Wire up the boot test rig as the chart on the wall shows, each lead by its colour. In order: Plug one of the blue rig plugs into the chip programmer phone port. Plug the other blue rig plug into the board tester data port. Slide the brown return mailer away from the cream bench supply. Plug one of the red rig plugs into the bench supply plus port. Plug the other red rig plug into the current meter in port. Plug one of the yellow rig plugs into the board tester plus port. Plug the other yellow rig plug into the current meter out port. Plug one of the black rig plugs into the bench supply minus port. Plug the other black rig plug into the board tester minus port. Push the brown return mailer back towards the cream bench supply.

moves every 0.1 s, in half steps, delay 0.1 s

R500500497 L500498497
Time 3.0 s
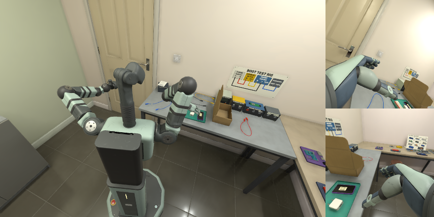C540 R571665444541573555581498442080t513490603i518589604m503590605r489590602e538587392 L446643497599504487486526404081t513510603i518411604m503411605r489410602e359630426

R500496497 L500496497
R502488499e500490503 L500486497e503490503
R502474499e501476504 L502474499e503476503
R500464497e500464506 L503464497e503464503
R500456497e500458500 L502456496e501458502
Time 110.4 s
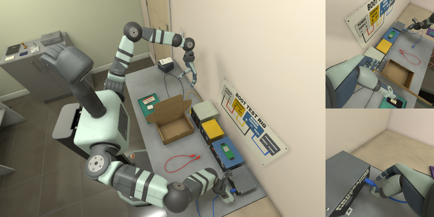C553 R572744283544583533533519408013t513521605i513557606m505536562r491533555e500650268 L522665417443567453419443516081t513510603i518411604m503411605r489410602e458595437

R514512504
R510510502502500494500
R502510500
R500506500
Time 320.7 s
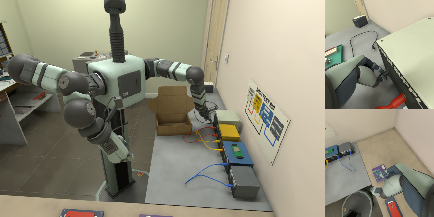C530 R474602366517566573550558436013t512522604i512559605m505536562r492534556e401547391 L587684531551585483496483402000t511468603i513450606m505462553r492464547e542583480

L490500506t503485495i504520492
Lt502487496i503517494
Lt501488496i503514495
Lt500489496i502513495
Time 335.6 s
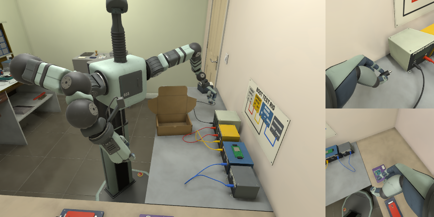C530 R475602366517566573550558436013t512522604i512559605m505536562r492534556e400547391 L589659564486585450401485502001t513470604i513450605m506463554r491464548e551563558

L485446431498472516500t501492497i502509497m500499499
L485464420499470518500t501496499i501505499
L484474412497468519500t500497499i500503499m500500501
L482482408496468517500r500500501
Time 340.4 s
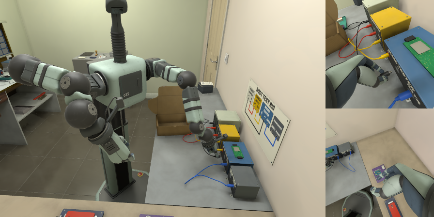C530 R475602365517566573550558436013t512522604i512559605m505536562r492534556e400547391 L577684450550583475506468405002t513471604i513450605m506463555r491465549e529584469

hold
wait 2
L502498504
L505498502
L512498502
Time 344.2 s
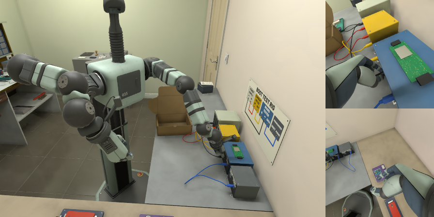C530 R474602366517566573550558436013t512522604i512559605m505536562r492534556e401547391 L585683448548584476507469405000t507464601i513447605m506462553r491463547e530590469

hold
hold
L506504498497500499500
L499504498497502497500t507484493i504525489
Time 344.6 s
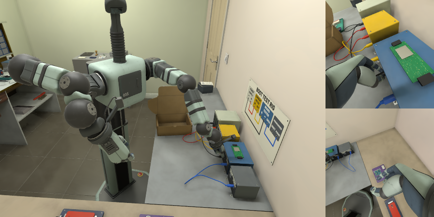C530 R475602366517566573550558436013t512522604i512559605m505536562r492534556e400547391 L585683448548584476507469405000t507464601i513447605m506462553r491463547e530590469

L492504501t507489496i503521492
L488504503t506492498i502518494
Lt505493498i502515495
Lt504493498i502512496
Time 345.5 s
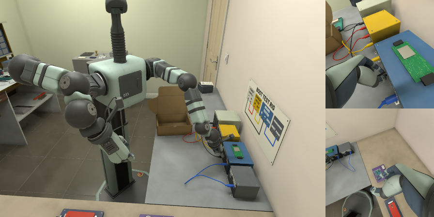C530 R475602365517566573550558436013t512522604i512559605m505536562r492534556e400547391 L584683449550583475505468405000t510468603i513449605m506462553r491463547e530587470

hold
L499498503
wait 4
Lt501496499i501504499
Lt500501500i500501500
Li500499500
Lt500501500
Lt500501500i500499500
Lt500502500
Lt500505500i499495499
Lt502508501i500494500m500501504r500501504
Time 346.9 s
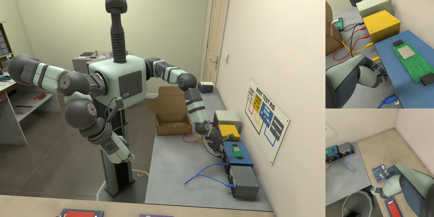C530 R475602365517566573550558436013t512522604i512559605m505536562r492534556e400547391 L584683449550583474505468405003t509470603i513446606m506462553r491463547e530587470

Lt503507501m500502506r500503505
Lt503505501i500499500m499502506r500501505
Lm499500505r500501504
Lt501502500m499499504r500501504
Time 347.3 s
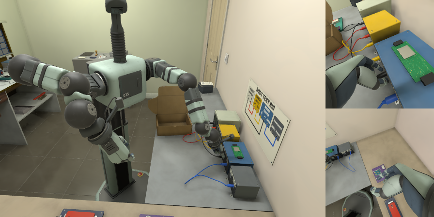C530 R475602365517566573550558436013t512522604i512559605m505536562r492534556e400547391 L584683449550583474505468405012t512477604i513441605m505464559r491465552e530587470

L495496504m500500502r500501503
L488490503m500500502
L477482503500504500500r500500501
L467474505500508500500
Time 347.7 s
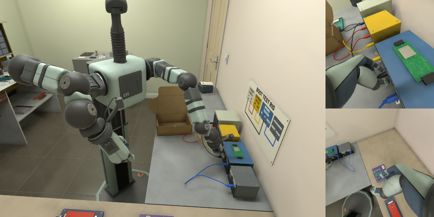C530 R475602365517566573550558436013t512522604i512559605m505536562r492534556e400547391 L583682449550583474505468405013t512479604i513442605m505464562r491466555e530584470

L464476506499512498500
L468484506499514498500
L478494505499512498500
hold
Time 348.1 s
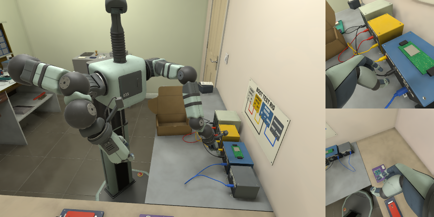C530 R475602365517566573550558436013t512522604i512559605m505536562r492534556e400547391 L577678449548582470497468405014t512479604i513442605m505464562r491466555e529578470

hold
L501498502
hold
hold
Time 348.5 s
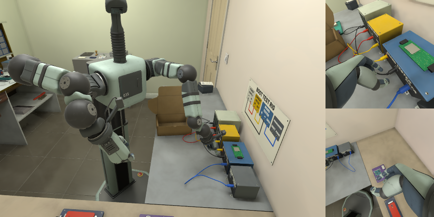C530 R475602365517566573550558436013t512522604i512559605m505536562r492534556e400547391 L576678449548582469495467406014t512479604i513442605m505464562r491466555e529577470

L499492513t500505500i499496500
L497486525503498501500t500508500i499493500
L496474543505496502500t501508500i500492500
L495464558507496501500t500505500i500495500
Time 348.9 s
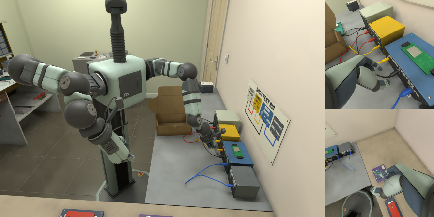C530 R475602365517566573550558436013t512522604i512559605m505536562r492534556e400547391 L575675453548583471496469405023t512485604i512436605m505464562r491466555e530573471

L494452576509496501500t500503500
L492446587510496503500
L493442594510496504500
L491444594512496504500
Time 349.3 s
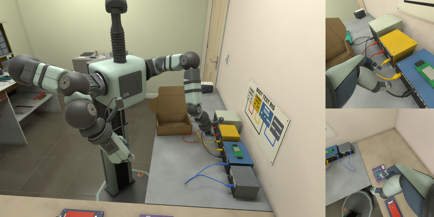C530 R475602365517566573550558436013t512522604i512559605m505536562r492534556e400547391 L573665470547585478499475403027t512488604i513434605m505464562r491466555e533560479

L488448593512496502500
L482456589512496502500
L471470587512494502500
L459486586510494504500
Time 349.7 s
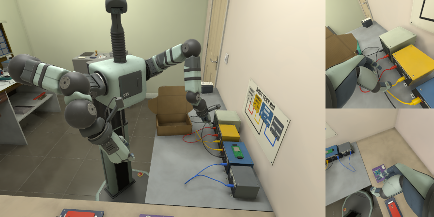C530 R475602365517566573550558436013t512522604i512559605m505536562r492534556e400547391 L569656489546588486502483401027t512488604i513434605m505464562r491466555e534550487

L448502584510496503500
L441514582510496503500
L434520583510496503500
L432522584510494504500
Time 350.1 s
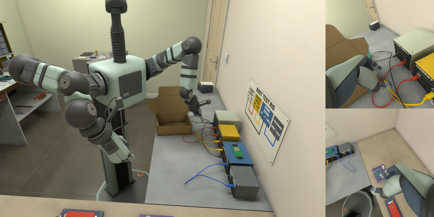C530 R475602365517566573550558436013t512522604i512559605m505536562r492534556e400547391 L558658506545589494505490401027t512488604i513434605m505464562r491466555e536550489

L431522584510494504500
L434522581508496503500
L441522572508496503500
L451528561508496503500e545572510
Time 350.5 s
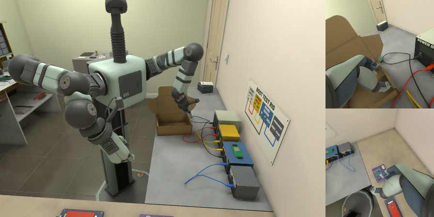C530 R475602365517566573550558436013t512522604i512559605m505536562r492534556e400547391 L544663522543590501509497400027t512488604i513434605m505464562r491466555e538558485

L462532545e586602564
L475530534503498501500e594618598
L486522523e556586568
L494514513e514538518
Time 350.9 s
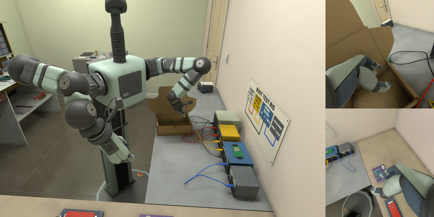C530 R475602366517566573550558436013t512522604i512559605m505536562r492534556e400547391 L538669530541591504510500401027t512488604i513434605m505464562r491466555e553579499

hold
L496500500
hold
hold
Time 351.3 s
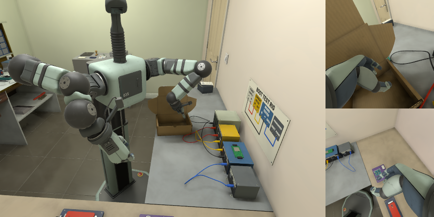C530 R475602365517566573550558436013t512522604i512559605m505536562r492534556e400547391 L538670530542591504510500400027t512488604i513434605m505464562r491466555e553580498

hold
hold
L501508502e498502494
L503518501e495506487
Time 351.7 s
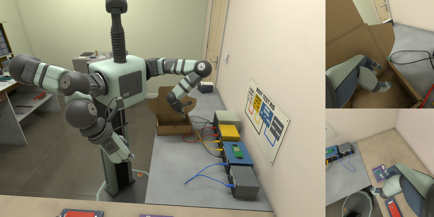C530 R475602366517566573550558436013t512522604i512559605m505536562r492534556e400547391 L538670530542591504510500401027t512488604i513434605m505464562r491466555e553580498

L505534502e492518480
L508548503e486528471
L512550504e488528475
L515546505500500500500
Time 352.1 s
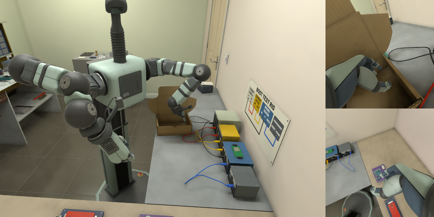C530 R475602365517566573550558436013t512522604i512559605m505536562r492534556e400547391 L539678530542591504510500401027t512488604i513434605m505464562r491466555e552583494

L517532506
L519518505
L521508504
L520502503
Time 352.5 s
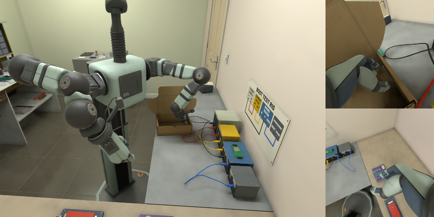C530 R475602365517566573550558436013t512522604i512559605m505536562r492534556e400547391 L544684531542591505510500401027t512488604i513434605m505464562r491466555e552587494

L522500502500502500500
L526500500
L532500498
L533500497500502500500
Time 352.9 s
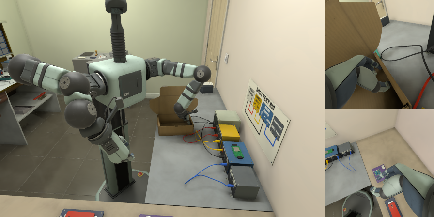C530 R475602365517566573550558436013t512522604i512559605m505536562r492534556e400547391 L549684530542591504509501400027t512488604i512433605m505464562r491466555e553585497

L535500496
L533500497499502498500
L533498497499502498500
L533500497500504500500
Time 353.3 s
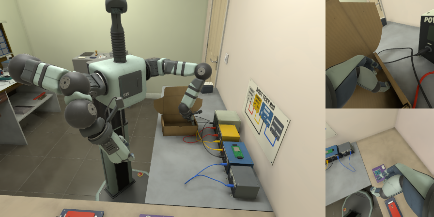C530 R475602365517566573550558436013t512522604i512559605m505536562r492534556e400547391 L556684529542590504508500400027t512488604i512433605m505464562r491466555e554583499

L533500497t501500501
L534500499500502500500
L533500497
L529500497500502500500
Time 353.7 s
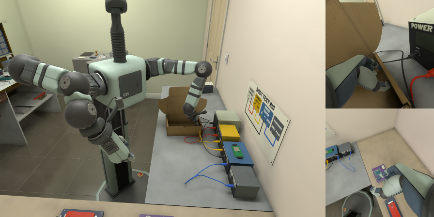C530 R475602365517566573550558436013t512522604i512559605m505536562r492534556e400547391 L563684528542591503506501400027t512488605i512433605m505464562r491466555e555581501

L523500497
L515500500
Lt502501499
L503498503
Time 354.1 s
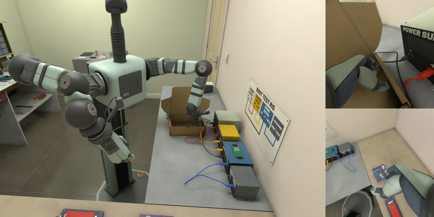C530 R475602365517566573550558436013t512522604i512559605m505536562r492534556e400547391 L567684528542591503506501400027t512488605i512433605m505464562r491466555e555580502

hold
hold
L503500501t502500500
L504500500497502499500
L509500501
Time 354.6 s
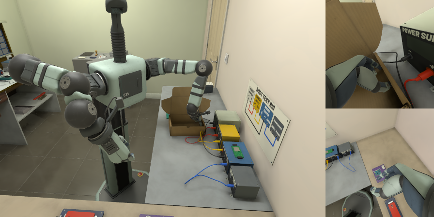C530 R475602366517566573550558436013t512522604i512559605m505536562r492534556e400547391 L568684528542591503505501400027t513488604i512433605m505464562r491466555e555580502

L512500502
L507498501
L498496501
L489488500498500501500
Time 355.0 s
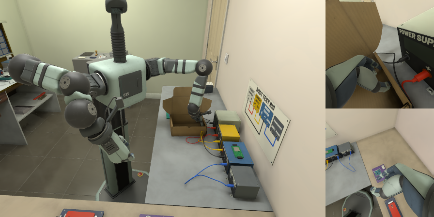C530 R475602366517566573550558436013t512522604i512559605m505536562r492534556e400547391 L569684527542591502505500400027t513488604i512433605m505464562r491466555e555579503

L483478500496500500500t501499501
L482456503491500499500
L484438502489500500500t499500500
L482430492487502499500
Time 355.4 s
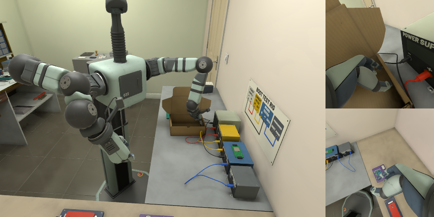C530 R475602365517566573550558436013t512522604i512559605m505536562r492534556e400547391 L566677527543590498504495400027t514488605i512433605m505464562r491466555e555570507

L476432477488506498500
L465440452490512497500t499500500e476448488
L454450428492516497500
L447456418494518496500
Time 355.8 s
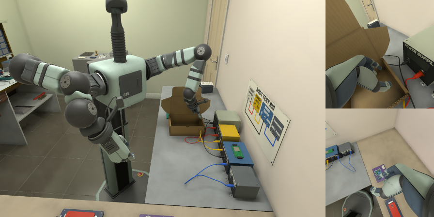C530 R475602366517566573550558436013t512522604i512559605m505536562r492534556e400547391 L560664520543589488498487401027t513488604i512433605m505464562r491466555e550558505

L445458417496520495500
L445460419496520495500
L445460419496520495500
L445458419495520498500e436464453
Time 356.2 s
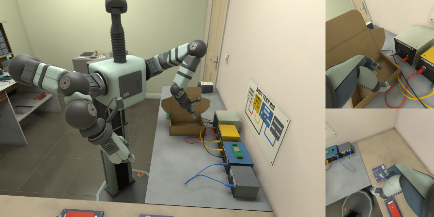C530 R475603365517566573550558436013t512522604i512559605m505536562r492534556e400547391 L549655501544587479484485403027t513488605i512433605m505464562r491466555e537551490

L448460424495520498500e443466465
L459466437497516497500e451474475
L472478457497512497500
L485488478
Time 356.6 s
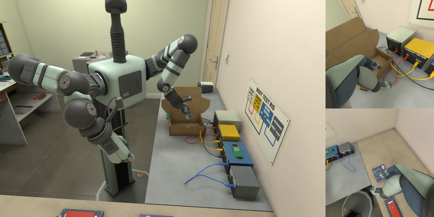C530 R475602365517566573550558436013t512522604i512559605m505536562r492534556e400547391 L539647486543585471471483406027t513488605i512433605m505464562r491466555e527545484

hold
L501500502
hold
hold
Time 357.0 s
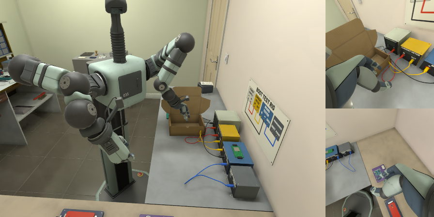C530 R475602365517566573550558436013t512522604i512559605m505536562r492534556e400547391 L538646484543585470469482407027t513488605i512433605m505464562r491466555e526545484

hold
hold
hold
hold
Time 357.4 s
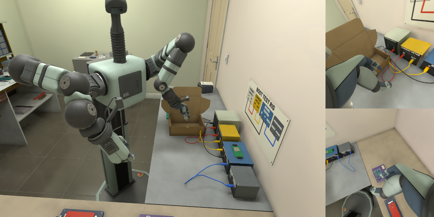C530 R475602365517566573550558436013t512522604i512559605m505536562r492534556e400547391 L538646484543585470469482407027t513488605i512433605m505464562r491466555e526545484

hold
hold
hold
hold
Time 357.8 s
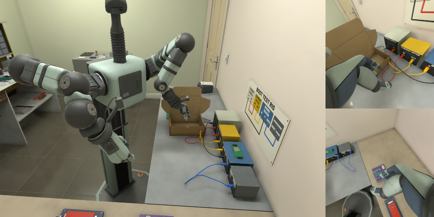C530 R475602365517566573550558436013t512522604i512559605m505536562r492534556e400547391 L538646484543585470469482407027t513488605i512433605m505464562r491466555e526545484

done
